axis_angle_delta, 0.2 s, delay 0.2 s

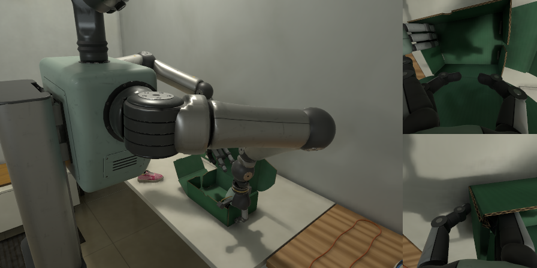R 472 -107 22, 8 12 -99, -1 99 12, 3, tips 0 -4 142, 23 16 145, 0 17 145, -23 17 145. L 534 75 152, 4 -26 -96, 19 95 -25, 28, tips 0 23 129, 23 -101 130, 0 -22 131, -23 -102 130. Base. Camera -161 -653 702, 59 71 -38, 78 -63 2

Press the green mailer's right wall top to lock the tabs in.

right position: 0.0 0.0 -0.2; rotation: 0.71 0.35 -0.61 0.2; gripper: 0.0; thumb: 0.0 1.1 -0.5; index: 0.0 -1.2 -0.6; middle: 0.0 -1.1 -0.4; ring: 0.0 -1.4 -0.6
left position: 0.0 0.0 0.0; gripper: 0.0; thumb: 0.0 -6.3 -0.1; index: 0.0 8.7 2.6; middle: 0.0 1.3 2.4; ring: 0.0 8.6 2.7
base: 0.0 0.0 0.0
